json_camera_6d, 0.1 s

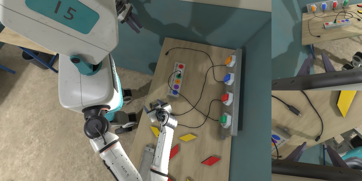R 105 92 811, -17 -19 97, -90 43 -7, 88. L 25 -449 906, 67 45 59, -34 89 -30, 40. Base. Camera 861, -8 -34 -94
{"right": {"position": [0.105, 0.092, 0.811], "rotation": [0.402, 0.883, 0.241, -0.900, 0.430, -0.075], "gripper": 0.088}, "left": {"position": [0.025, -0.449, 0.906], "rotation": [0.666, -0.001, -0.746, -0.335, 0.893, -0.300], "gripper": 0.040}, "base": [0.000, 0.000, 0.000]}

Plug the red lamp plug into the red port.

{"right": {"position": [0.104, 0.096, 0.820], "rotation": [0.404, 0.883, 0.241, -0.899, 0.431, -0.074], "gripper": 0.052}, "left": {"position": [0.025, -0.449, 0.906], "rotation": [0.666, -0.001, -0.746, -0.335, 0.893, -0.300], "gripper": 0.040}, "base": [0.000, 0.000, 0.000]}
